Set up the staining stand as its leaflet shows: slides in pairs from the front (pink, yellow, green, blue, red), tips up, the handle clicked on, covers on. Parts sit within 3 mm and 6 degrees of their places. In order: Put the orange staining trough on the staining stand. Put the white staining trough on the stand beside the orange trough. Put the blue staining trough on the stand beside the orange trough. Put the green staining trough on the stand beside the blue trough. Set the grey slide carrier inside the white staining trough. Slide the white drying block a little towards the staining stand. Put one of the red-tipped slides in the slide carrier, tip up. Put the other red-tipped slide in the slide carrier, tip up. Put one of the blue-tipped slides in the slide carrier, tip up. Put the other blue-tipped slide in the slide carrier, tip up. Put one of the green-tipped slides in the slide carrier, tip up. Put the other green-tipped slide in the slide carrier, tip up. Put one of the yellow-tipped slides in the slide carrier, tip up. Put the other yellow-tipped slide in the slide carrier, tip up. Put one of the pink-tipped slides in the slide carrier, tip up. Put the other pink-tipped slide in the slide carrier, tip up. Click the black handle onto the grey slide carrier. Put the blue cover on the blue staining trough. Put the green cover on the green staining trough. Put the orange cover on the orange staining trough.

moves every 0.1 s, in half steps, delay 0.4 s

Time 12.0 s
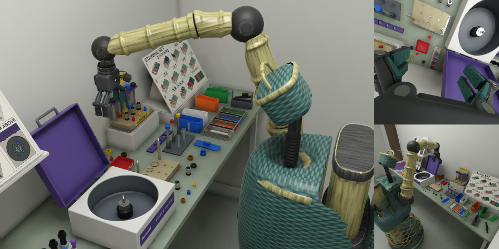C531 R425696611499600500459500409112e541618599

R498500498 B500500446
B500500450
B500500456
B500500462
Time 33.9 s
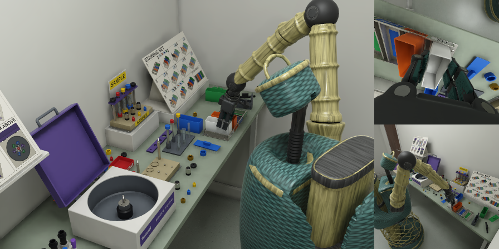C531 R533764691481596518457508410042e611621632

R500504500498500502508
R500500500
hold
hold
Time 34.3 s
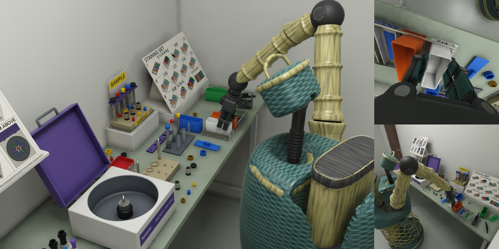C531 R534765692478597512457501410042e618625639

hold
R498464500
R489430502e535488476
R464418509e519492483
R435428520500500500503e486498497
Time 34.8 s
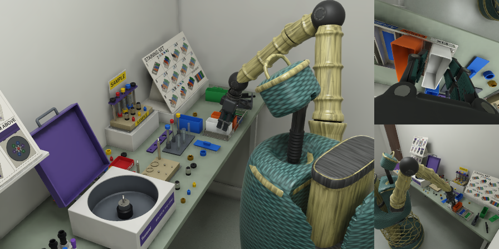C531 R534765693477597511457500410050e620626641

R413456530e452506515
R402480535500498500505
R398494536
R396498535
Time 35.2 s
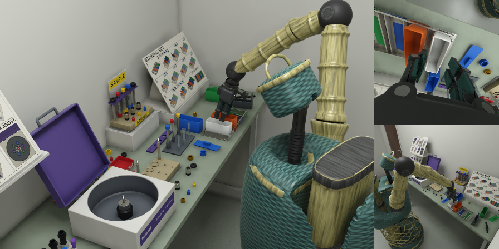C531 R529751694477597511457500410050e624624637

R411514528
R431530522
R457542512
R481546505502498502500
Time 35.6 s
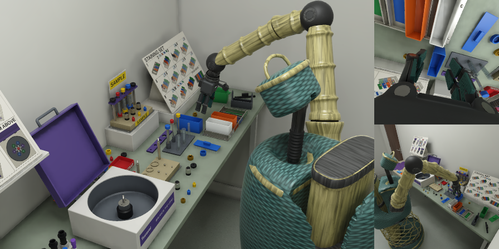C531 R507747702477597511457500410056e610627643

R496528501
R500510500
hold
hold
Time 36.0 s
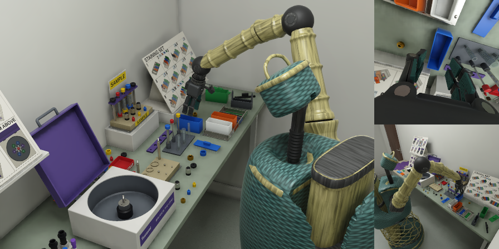C531 R495752706478597510457500410056e595632648

R500522500
R502542500500502500500
R500550500
R500544498
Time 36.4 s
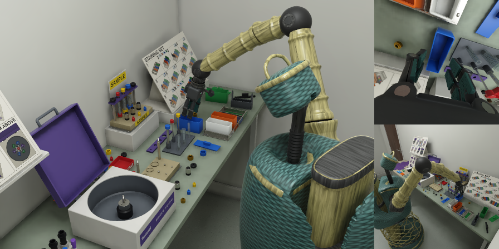C531 R494756706477597511458500409056e593633650

R502524498
hold
hold
R498498500500500500482
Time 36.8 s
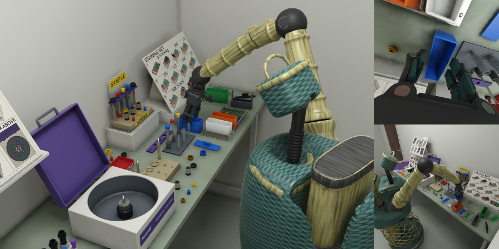C531 R494765706477597511457500410056e590635652

R498500500
hold
hold
hold
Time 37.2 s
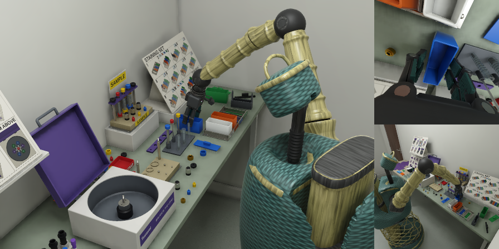C531 R494767706477597511457500410056e589636652

R500500500500500500493
R500500500500500500504
hold
hold
hold
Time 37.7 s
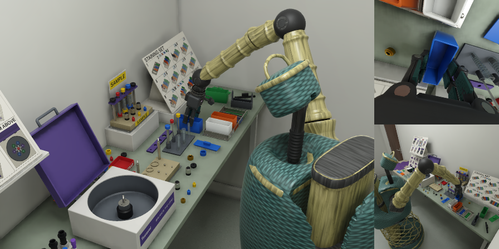C531 R494767706477597511457500410042e589636653

hold
R500466500
R502430500e536480484
R514406503e552474481
R527406509e561476481
R553428522496500499500
R581456536490500500500
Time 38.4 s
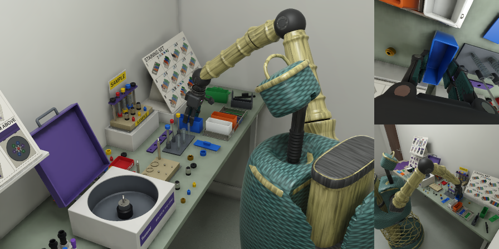C531 R494764706477597511457500410042e590636652

R594480542490500500500
R598496543490502500500
R596500540492502500500
R598502541492500499500
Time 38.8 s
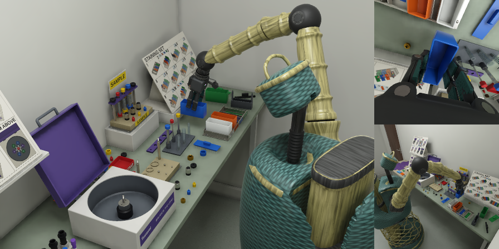C531 R501745709477597510457500410042e604631648

R596508540490500498500
R587514537492502499500e569530521
R564532526494502499500e547528521
R538548515
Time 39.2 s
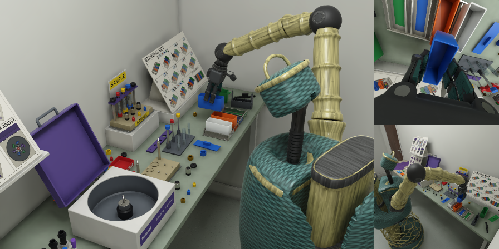C531 R522743718476597503457492410042e624635653

R513554507
R502546500
R502526498
hold
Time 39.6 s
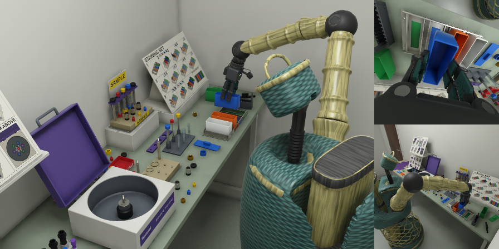C531 R541747726476597497456486411042e639641658

R500498498
hold
R496500499500498500500
R496504499
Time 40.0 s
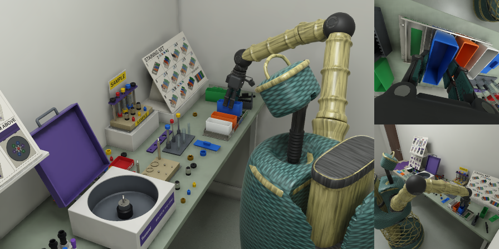C531 R543756727476597497456486411042e638643661

R496508499
R496510499
R496510499498498500500
R498508500
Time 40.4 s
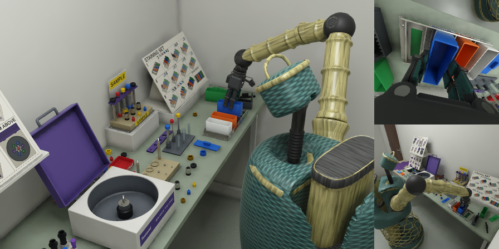C531 R543756726476597497456487411042e638644661

R498506502500500500500
R494502501
R496502501
R500506500502500502500
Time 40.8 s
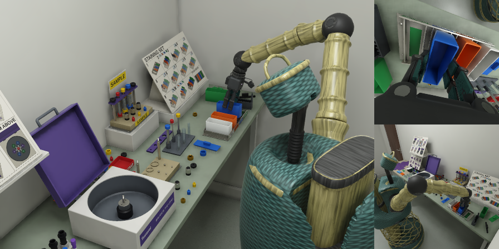C531 R542759726476597496457486411042e637645663

R500508500503500505500
R502508498503500507500
R502506498502500509500
R504504501503500507500
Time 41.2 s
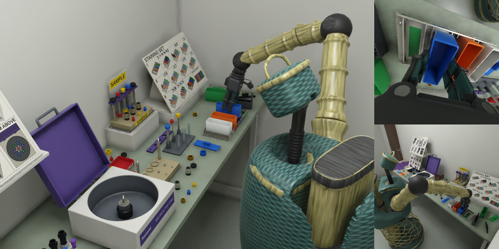C531 R542760727477597496457486411042e636645663

R502502502504500503500
R498504498507500497500
R497506495509500496500
R497508493509500496500
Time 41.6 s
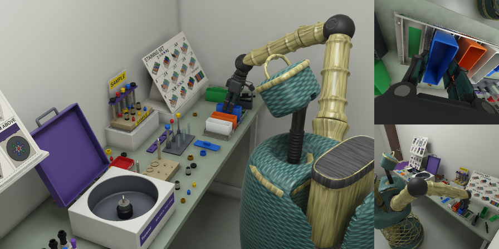C531 R542762727472596498458486411042e640646664

R497510493509500496500
R497508493511500496500
R497508493509500496500
R499506496507500495510
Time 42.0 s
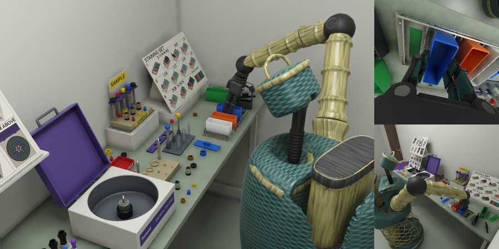C531 R543763727473596502458490410042e638644662

R500504498505500497508
hold
R500500498
hold
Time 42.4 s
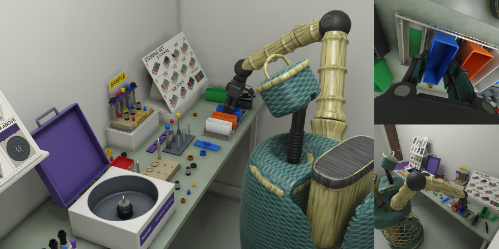C531 R542765725475596509457498410042e632640659

hold
hold
R500462502
R496428509e530492483
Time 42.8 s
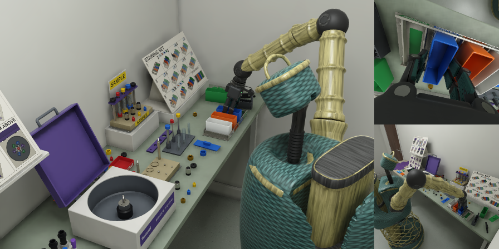C531 R542766725477597511457500410050e630639658

R490416533500498500500e527502497
R484426564500496500503e507514516
R479456592498494500500e489530539
R477480603500492500503
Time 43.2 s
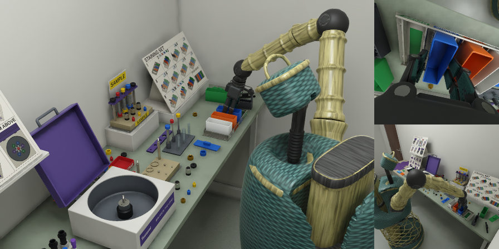C531 R542763726477597511457500410050e631638656

R475494609500494500500
R475498609500494500500
R473498609502494502500
R474502607502494502500
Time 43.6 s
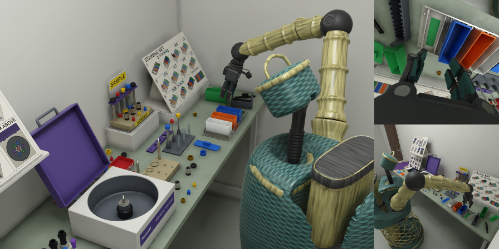C531 R539747738477597510460500408053e633641660

R479516592502494500500
R482532572502496500503
R488542543
R491544517
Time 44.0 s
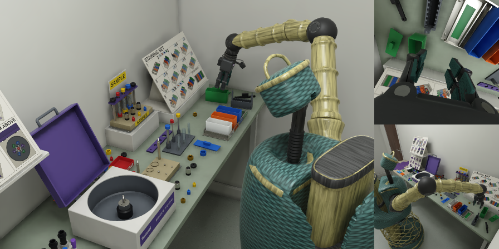C531 R534746762476597508465499406055e624653673

R495528503
hold
R500498498502500500500
hold
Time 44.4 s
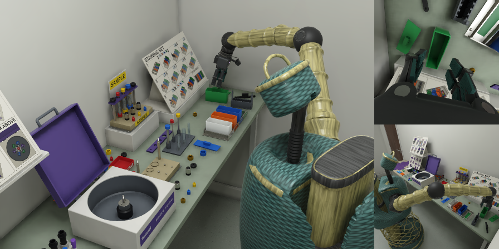C531 R531752779476597507468499405057e615665682

R498504498
R498522498
R502542500e506518511
R504548501
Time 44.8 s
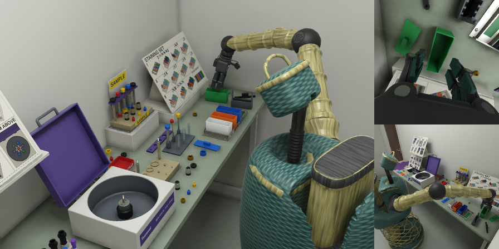C531 R530756779475597508468500405058e615666683

R502544500
R500524500
hold
R500498498
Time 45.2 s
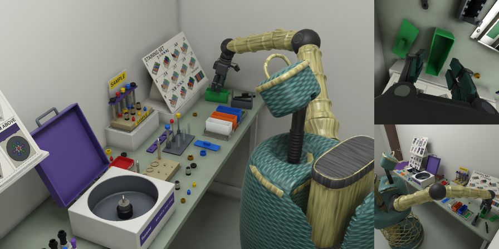C531 R530761779476597508468500405058e615668685

R500500498500500500480
hold
hold
hold
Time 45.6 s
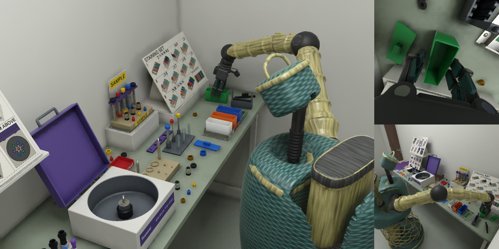C531 R531767779475597508468500405058e615670686

hold
R498498498500500500493
R498498498500500500504
hold
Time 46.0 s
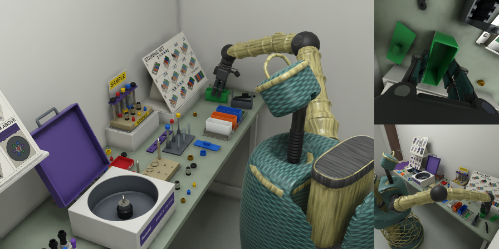C531 R531767779475597508468500405042e615670686

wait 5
R498496498
hold
hold
hold
R500464500
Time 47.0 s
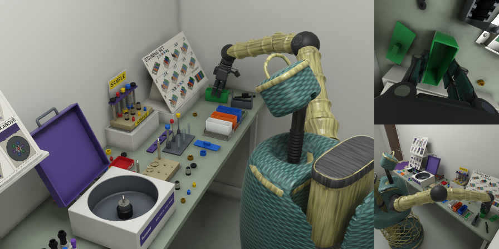C531 R531767779475597508468500405042e615670686

R500428500
R501400494
R505396485
R517412463496502499500
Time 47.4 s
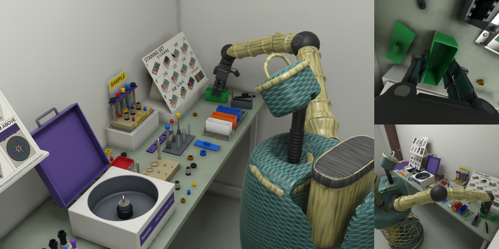C531 R530766779475597508468500405042e615670686

R532434437492506499500e550454461
R540460416490508500500
R546484405488508500500
R549498401486508499500
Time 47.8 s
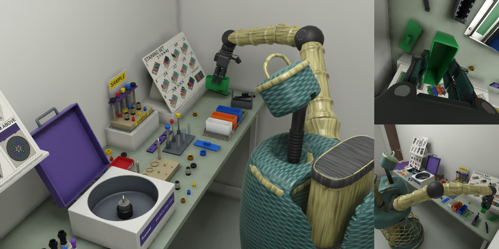C531 R532746777475597508467500405042e617662681

R549504403486508497500
R541518420488506498500
R531536441492504499500
R519554465494504499500
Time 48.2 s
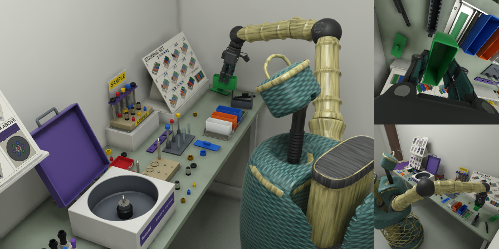C531 R541739758475597503462493408042e630652671

R509562483e512516514
R501558494e505520519
R500550498
R500526498
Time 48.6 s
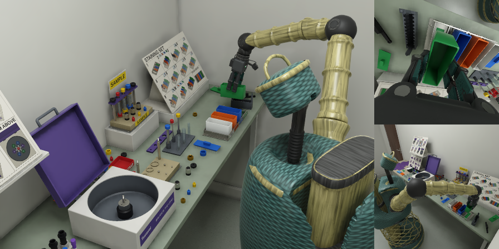C531 R549744742476597497457487410042e641647664

hold
hold
R498498498
R498502500
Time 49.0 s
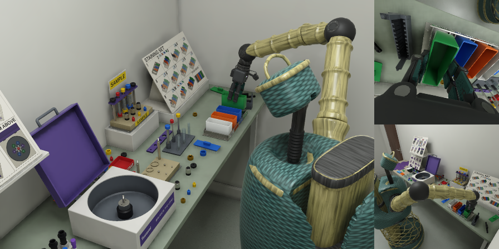C531 R550756741476597496457486411042e642650667

R498504500500498500500
R498506500
R500510500
R500510500
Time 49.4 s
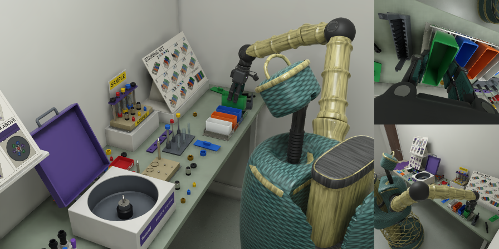C531 R549756741476597497457486411042e642650667

R500508498
R502508498
R498506500
R494504501
